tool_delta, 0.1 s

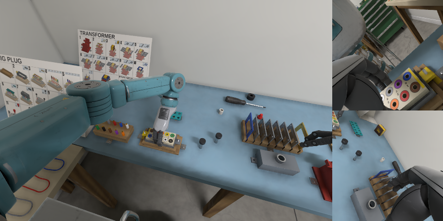R 411 383 162, 1 100 0, -26 0 97, 96, tips 15 -12 123, 21 106 124, 4 106 125. L -21 525 335, -1 100 -4, 27 4 96, 47, tips 15 -14 124, 21 -75 125, 5 -76 124. Base. Head 15 48. Camera 577, 0 74 67, 100 0 0

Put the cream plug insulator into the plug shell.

L500500500500500500498t500501500 B500500500
